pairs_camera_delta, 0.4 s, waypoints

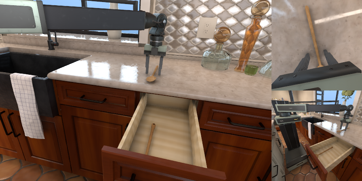R 96 -102 872, -5 90 42, 97 14 -19, 57. Camera 1201, 4 -91 -42

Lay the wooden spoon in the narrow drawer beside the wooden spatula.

position x=+2 y=+1 z=+0 grip=-57
